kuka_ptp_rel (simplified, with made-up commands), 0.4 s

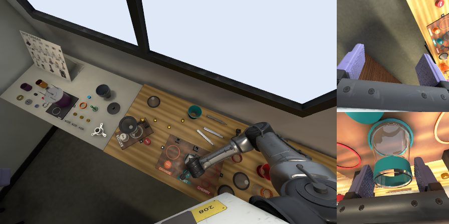R joints 26 36 -106 109 10 -82 151, 173 -171 94, 16 -20 -97, 79 62 0, 71. L joints 8 90 11 133 104 -105 45, 313 410 622, 0 0 -100, 0 -100 0, 94. Torso joints 640. Base. Head -20 69. Camera 213 -19 963, 34 -12 -93, -34 -94 0

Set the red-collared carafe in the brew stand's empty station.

R: PTP_REL {A1 1.36, A2 0.57, A3 -0.93, A4 2.57, A5 0.68, A6 -1.61, A7 0.73}
L: PTP_REL {A1 0.00, A2 0.40, A3 -0.03, A4 -0.07, A5 0.24, A6 0.30, A7 -0.06}
SET_torso({t1 -1.1})
